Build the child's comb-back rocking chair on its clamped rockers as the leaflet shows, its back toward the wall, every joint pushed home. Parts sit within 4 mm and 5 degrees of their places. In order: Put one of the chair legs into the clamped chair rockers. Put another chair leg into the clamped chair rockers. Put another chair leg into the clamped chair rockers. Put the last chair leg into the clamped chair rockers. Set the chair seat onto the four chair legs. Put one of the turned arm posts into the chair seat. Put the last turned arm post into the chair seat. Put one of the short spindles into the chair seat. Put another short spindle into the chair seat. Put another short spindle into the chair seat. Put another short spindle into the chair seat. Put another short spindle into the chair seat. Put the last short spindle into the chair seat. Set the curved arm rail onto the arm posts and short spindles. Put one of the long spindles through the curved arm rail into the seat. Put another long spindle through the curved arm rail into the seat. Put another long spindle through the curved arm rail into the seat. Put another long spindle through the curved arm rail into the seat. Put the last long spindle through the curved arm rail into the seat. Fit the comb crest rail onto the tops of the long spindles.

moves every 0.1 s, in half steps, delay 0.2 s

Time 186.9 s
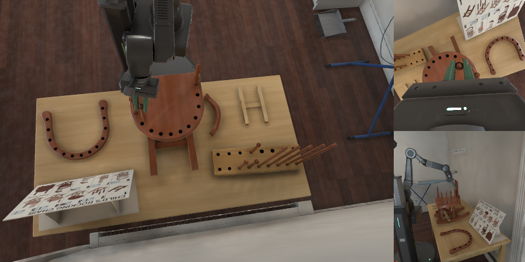C572 R465723338495593463401501516018e484628441

R499506502
hold
hold
R501498503
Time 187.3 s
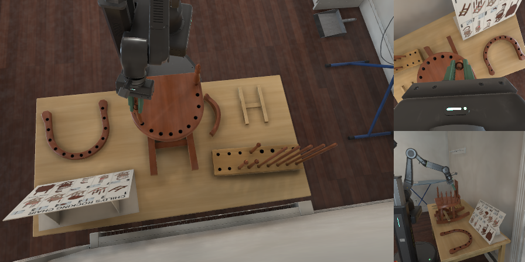C572 R464726338494593463401500517018e483628440

hold
R503498503
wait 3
R502508501
R504518500502500501500
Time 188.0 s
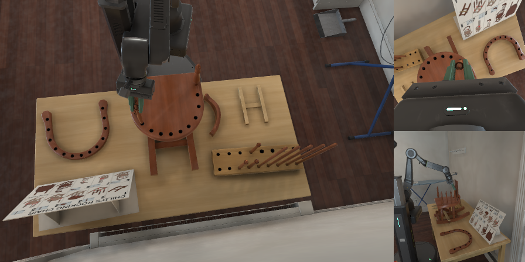C572 R464726338494593463401500517018e483628440

R504520500
R502518501
R499520502
R499522504
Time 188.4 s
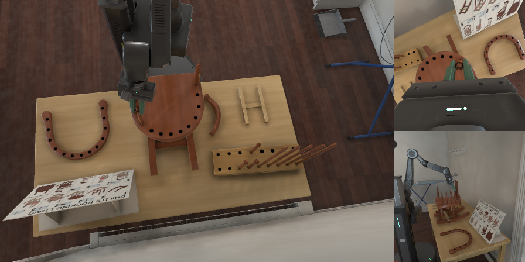C572 R464730337493593464401499517018e484629437

R501520503
R501516503
R501510503
hold
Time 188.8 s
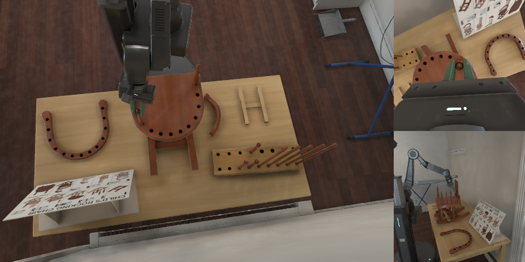C572 R464734337493593464401500517018e484630435

hold
hold
R501504503500500500513
hold
